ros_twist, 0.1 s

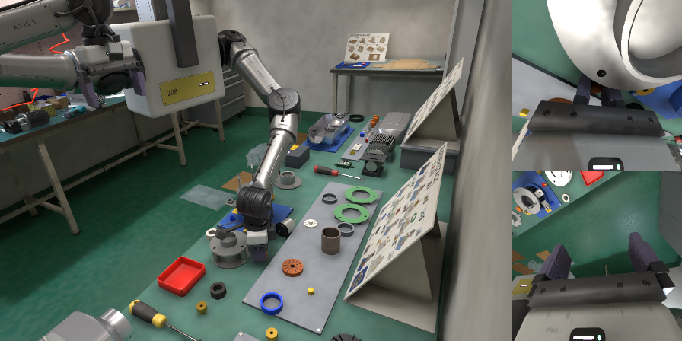R 313 -322 488, 0 0 -100, 0 -100 0, 94. L 485 -114 8, 0 0 -100, -71 70 0, 19. Base. Camera 1029 -589 637, -66 60 -45, 70 71 -8

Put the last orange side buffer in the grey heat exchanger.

right_twist: {linear: {x: 0.000, y: 0.000, z: 0.000}, angular: {x: 0.00, y: 0.00, z: 0.00}}
right_gripper: {position: 0.094}
left_twist: {linear: {x: -0.013, y: 0.005, z: 0.194}, angular: {x: 0.00, y: 0.02, z: 0.13}}
left_gripper: {position: 0.000}
cmd_vel: {linear: {x: 0.000, y: 0.000}, angular: {z: 0.00}}
